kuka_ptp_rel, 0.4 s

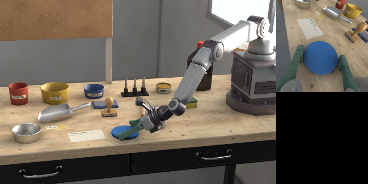R joints -32 93 46 -82 50 -51, 592 174 18, 69 -46 -56, -56 -83 0, 100. Camera 908 1597 739, -22 -90 -36, -97 23 3

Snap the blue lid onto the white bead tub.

PTP_REL {A1 -0.01, A2 0.05, A3 -0.16, A4 0.14, A5 0.03, A6 -0.17}
GRIP(85.6)
